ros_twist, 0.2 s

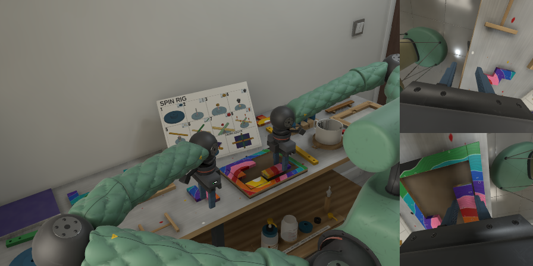R 543 -235 51, 0 0 -100, -98 20 0, 38. L 549 149 112, 0 0 -100, 98 -21 0, 45. Base. Camera -146 741 889, 66 -56 -50, -67 -74 -7

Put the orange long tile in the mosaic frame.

right_twist: {linear: {x: -0.004, y: -0.003, z: -0.028}, angular: {x: 0.00, y: 0.00, z: 0.02}}
right_gripper: {position: 0.028}
left_twist: {linear: {x: 0.000, y: 0.000, z: 0.000}, angular: {x: 0.00, y: 0.00, z: 0.00}}
left_gripper: {position: 0.044}
cmd_vel: {linear: {x: 0.000, y: 0.000}, angular: {z: 0.00}}
